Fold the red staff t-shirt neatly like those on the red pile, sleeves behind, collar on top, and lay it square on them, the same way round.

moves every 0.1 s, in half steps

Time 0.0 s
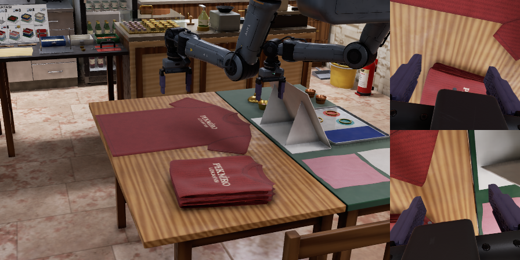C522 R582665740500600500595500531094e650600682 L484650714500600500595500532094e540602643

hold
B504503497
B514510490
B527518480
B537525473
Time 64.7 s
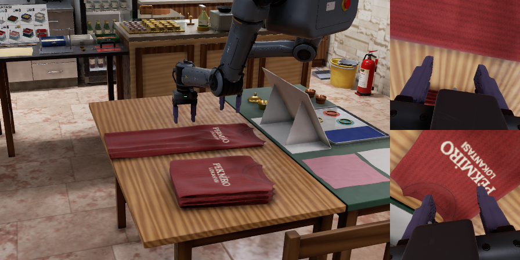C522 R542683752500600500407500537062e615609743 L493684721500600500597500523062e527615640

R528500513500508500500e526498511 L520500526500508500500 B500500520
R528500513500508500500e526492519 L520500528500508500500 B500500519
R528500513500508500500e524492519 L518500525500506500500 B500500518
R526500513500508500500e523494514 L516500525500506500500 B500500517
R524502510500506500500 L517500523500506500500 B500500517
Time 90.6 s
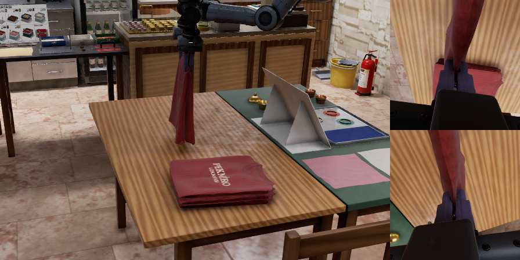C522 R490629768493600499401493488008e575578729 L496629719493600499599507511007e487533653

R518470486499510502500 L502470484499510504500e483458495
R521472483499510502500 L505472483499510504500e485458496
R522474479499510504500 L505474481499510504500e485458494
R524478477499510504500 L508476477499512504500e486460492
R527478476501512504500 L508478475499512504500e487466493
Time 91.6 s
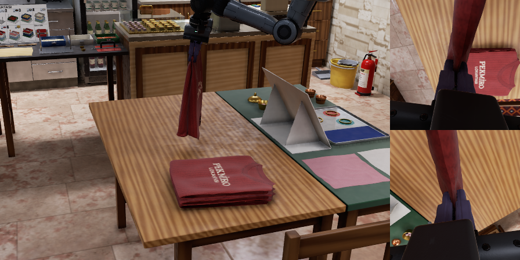C522 R505616756486599502401486509008e592588715 L500616706486599501599514490007e479514648

R544490458501514504500 L519488459501514504500e490486483
R547490454499516504500 L521490458501516504500
R550492451499516502500 L524492457501518504500
R551494447501516502500 L526492455501518504500
R554494444501516504500 L527494453499516504500
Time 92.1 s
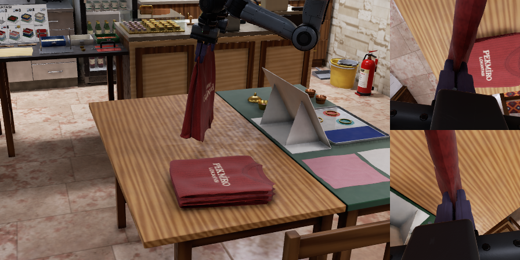C522 R519614741482598505405482525008e609592710 L507613693482598505595518475007e476511642

R556496444499516504500 L527496451499516504500
R556498444499516502500 L527498451501516502500
R552500443500516500500 L527498453501516502500e494492490
R549500447500514500500 L528498456500516500500
R548500450500514500500 L528500458498514499500
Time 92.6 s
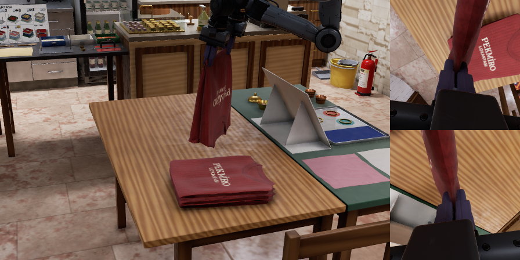C522 R535613726481598509410479539008e629592712 L515613680481598508590521461007e474510638

R546500452500514500500 L527500461498512499500
R541500455498512499500 L524500465500512500500
R536500458498510499500 L521502466500512500500
R532502463500508500500 L520502470500510500500
R528502470500508500500 L517500475500508500500
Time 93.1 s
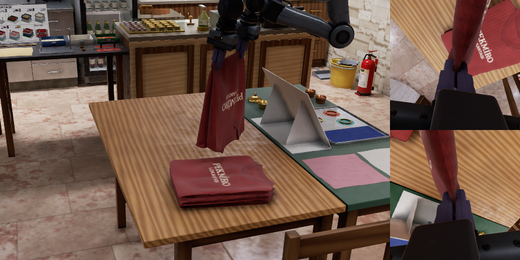C522 R546613713482598511415479548008e641589720 L522613670482598510585520452007e474512637

R523500475498506499500 L513500481499508502500
R518500480498504499500 L510500484499506502500
R514502485500504500500 L509500488500504500500
R509500490 L504500493
R503500497500502500500
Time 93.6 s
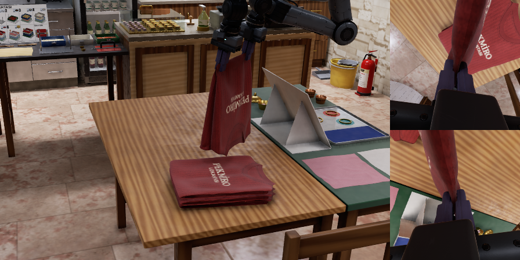C522 R551613708482598511417479552008e644587724 L524613666482598511583521448007e474513638

R501500498
L500500500500502500500
hold
hold
hold
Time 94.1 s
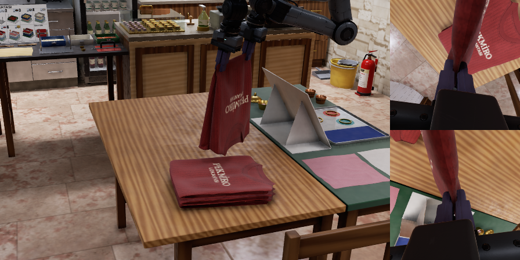C522 R551613708482598511417479552008e644587724 L524613666482598511583521448007e474513637

hold
hold
hold
hold
hold
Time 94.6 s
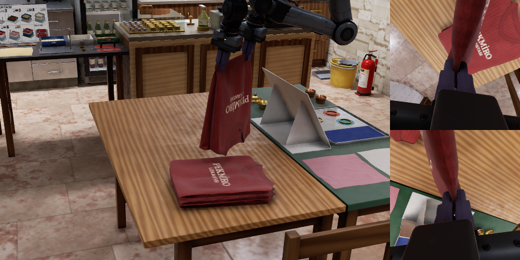C522 R551613708482598511417479552008e644587724 L524613666482598511583521448007e474513637

hold
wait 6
B498499503
B494497512
B489494524
B484490535
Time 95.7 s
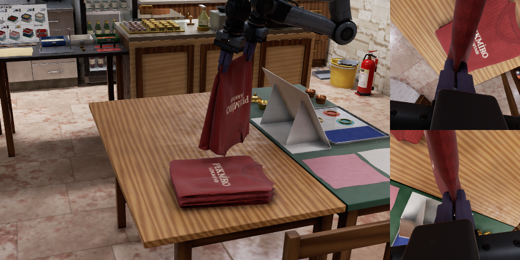C522 R552613705482598510415479548008e644587725 L527613662482598510585521452007e478513633

B479487545
B474484554
B471482562
L502500501 B468480568
B467479572
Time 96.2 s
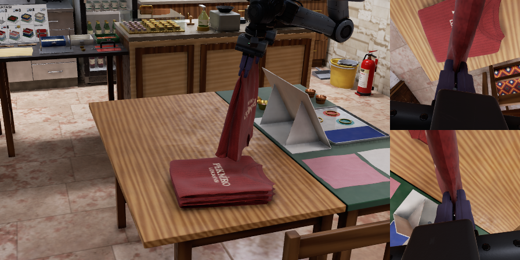C522 R559613695480598506406479527008e644587735 L545613647480598506594521473007e502513609

B466478575
B466478575
B466479574
L500500500500498500500 B467480570
B470481565
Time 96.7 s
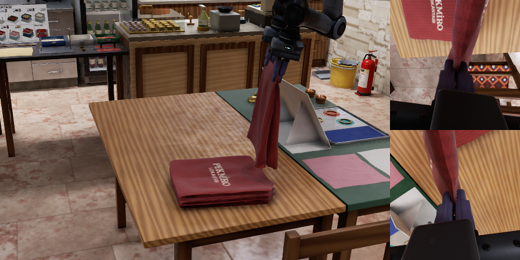C522 R571613685479598500402479499008e640587748 L571613635479598500598521501007e540513586

B473483559
B477486551
B481488541
B485491531
B490495520
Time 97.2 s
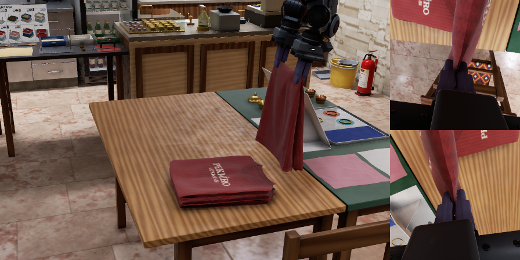C522 R578613681479598497404479483008e636587755 L587613632480598496596521517007e568513578

hold
hold
hold
hold
hold
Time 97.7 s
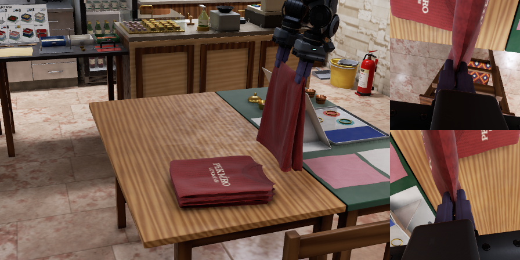C522 R578613681479598496404479483008e636587755 L587613632480598496596521517007e570513577

hold
hold
hold
hold
hold
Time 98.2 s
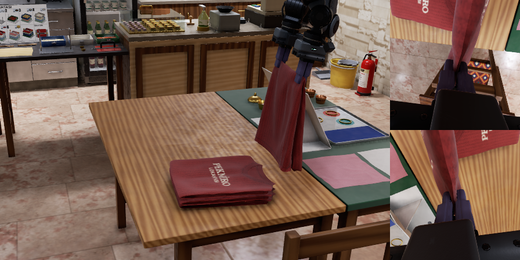C522 R578613681479598496404479483008e636587755 L587613632480598496596521517007e570513577

hold
hold
hold
hold
hold
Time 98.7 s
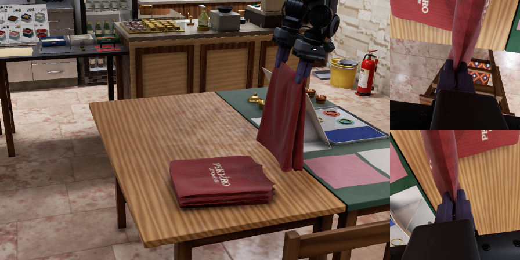C522 R578613681479598496404479483008e636587755 L587613632480598496596521517007e570513577

hold
hold
hold
hold
hold
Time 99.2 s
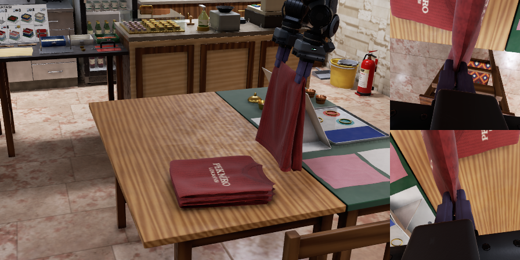C522 R578613681479598496404479483008e636587755 L587613632480598496596521517007e570513577

hold
hold
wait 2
R498502499 L500504500
R498508499 L498508499
R496514499 L497514497
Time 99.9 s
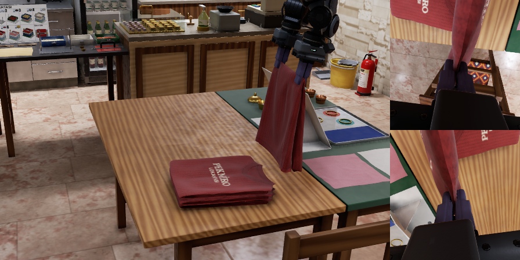C522 R578614681479598496404479483008e636587756 L587614632480598496596521517007e570514577

R497520497501500498500 L495520497501500498500
R495530497501500496500 L493528496501500496500
R491536496 L491536496
R491538496501500498500 L491540496501498498500
R489538495501500496500 L489538495501500496500
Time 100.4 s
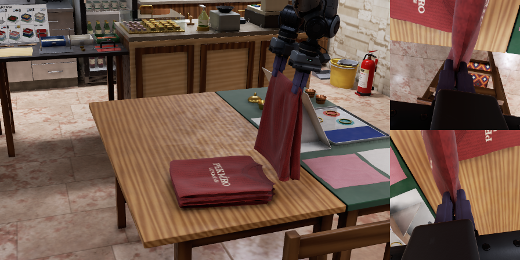C522 R576623680482598497403482483008e637588754 L585623631482598496597518517007e572520573

R481532495 L481532493
R473526493499500498500 L471526492
R468522496 L468524496502498499500
R467522493501498498500 L469522494503498497500
R464520495501498496500 L465518493501500496500e504498493
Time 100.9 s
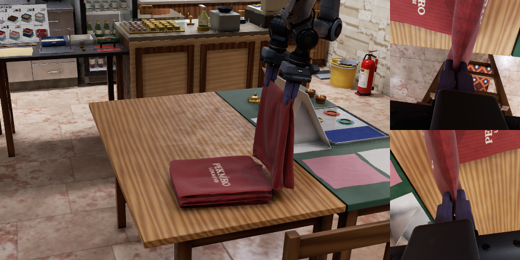C522 R569631678485599497403484483008e637590747 L578631629485599497597515517007e575523569

R465518493 L462518494e500498500
R464516495501500498500 L462518494501500498500e501500496
R462516494501500498500 L464516495501498496500
R463518492501500496500 L465516493501498496500
R464518495 L465518493
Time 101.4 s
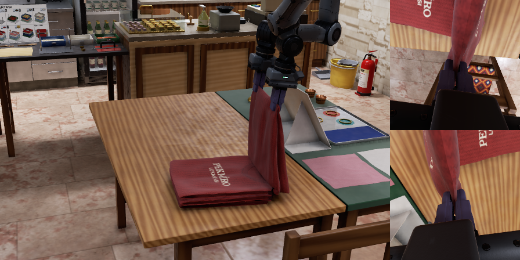C522 R559636676488599498402488483008e633592737 L567636627488599498598512518007e575523568

R467520493501500498500 L467520493501500498500
R466522495501500498500 L466522495501500496500
R466522495501500498500 L466522495
R466522495501500498500 L467522493501500498500
R467522493501500498500 L467522493
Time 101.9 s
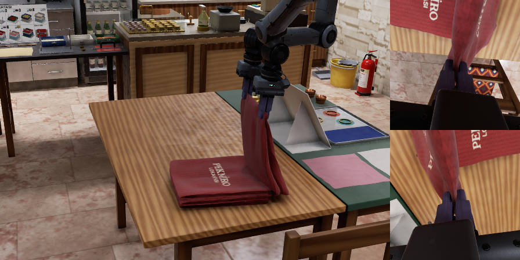C522 R549642675490600498402490483008e626593730 L558642626490600498598510517007e575526570

R467522493501500498500 L467522493501498496500e497508512
R469522494501500498500 L468522496e494504517
R466520495501498498500 L466522495501500498500
R468522496501498496500 L467524493501500498500
R469522494 L467524493501500498500
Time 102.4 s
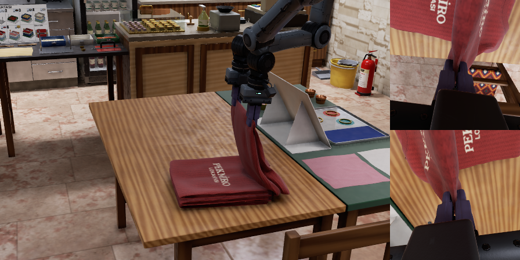C522 R540649673493600499402493482008e618592724 L548649624493600499598507518007e574529574

R469524494501500498500 L469524494501500496500
R468526496501500498500 L470524496e503524513
R469524494499500498500 L468524496501498498500e508532510
R470524494499500496500 L470526494501498498500
R468526496 L470526494501500498500
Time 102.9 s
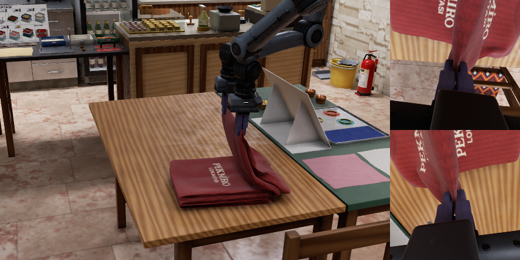C522 R531656671496600499402496482008e610590719 L540656622496600499598504518007e574536578

R469526494501500498500 L469526494501500498500
R469524494501500498500 L469526494501500496500
R470524494501500498500 L470524494
R472522497501500498500 L472522497501500498500
R474520495501500498500 L474522495
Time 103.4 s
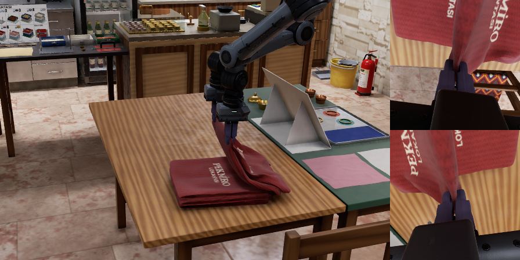C522 R522663670498600500402498483008e599587714 L531663621498600500598502517007e574542587

R478518496 L476518496501498498500
R480514497501500498500 L482516497
R486512498 L486512498
R488508497 L488508497
R494506498 L492504498501500498500
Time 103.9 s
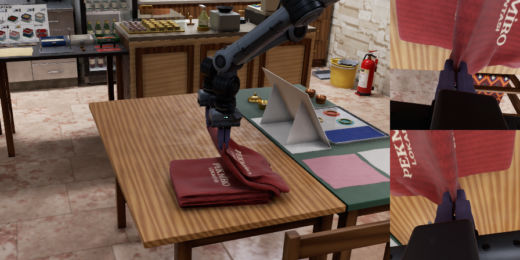C522 R518667669500600500402500483008e592583711 L526667620499600500598501518007e574546594

R496502499 L496504499
L498502499
R500500500
hold
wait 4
R502500501 L502500501 B501500500
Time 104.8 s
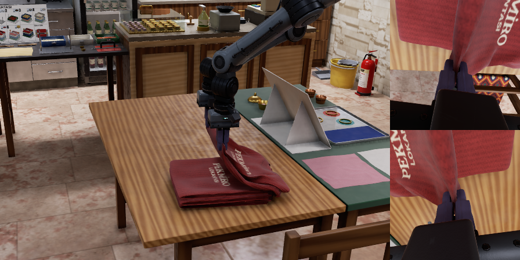C522 R517667669500600500402500483008e592583711 L526668620500600500598500518007e575547596

R504500501 L504500501 B502500500
R504500501 L504498501 B503500500
R506500502 L506498502 B504501500
R508500502 L510500503 B505501500
R512500503 L512500501 B505501500
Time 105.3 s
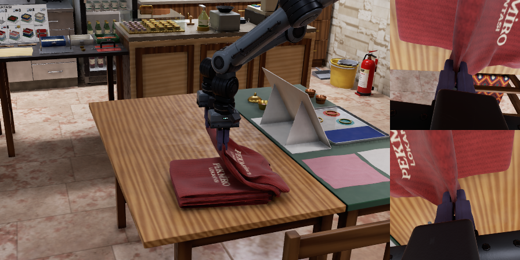C522 R517668669500600500402500483008e592584711 L526668620500600500598500518007e573546594

R513500505 L512500503 B506501500
R515500506 L515500506 B508501500
R515500506 L515500506 B509501500
R517500505 L517498505 B510501500
R522500504 L521500506 B511501500
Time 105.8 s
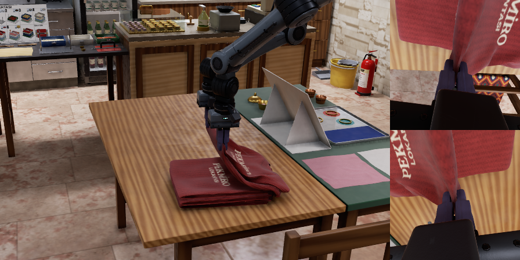C522 R517668669500600500402500483008e592586712 L526668620500600500598500518007e569545589

R521498506 L521500507 B511501500
R523500508 L523500508 B512501500
R527502509 L525500507 B513502500
R525500508 L525500507 B514502500
R525500507 L527500507e498494491 B514502500
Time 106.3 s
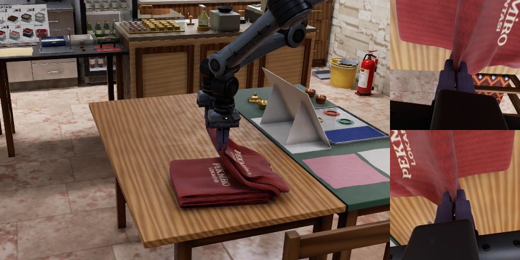C522 R517668669500600500402500483008e592589713 L526668620500600500598500518007e563545583

R527500509 L529500509 B514501500
R530500510 L529498509 B515501500
R530500510 L530500510 B515502500
R529500508 L531500508 B516502500
R531500508 L531500508 B516502500
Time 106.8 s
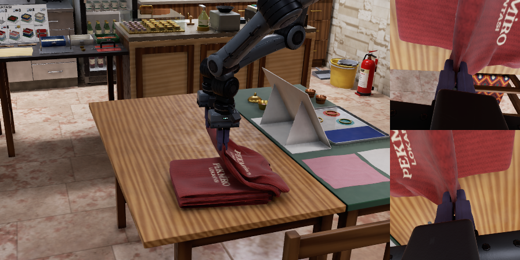C522 R517668669500600500402500483008e592591715 L526668620500600500598500518007e555545577

R530500510 L530500510 B516502500
R533500509 L532500510 B517502500
R533500509 L533500509 B517502500
R529500509 L529500508 B516502500
R530500510 L530500510 B516502500
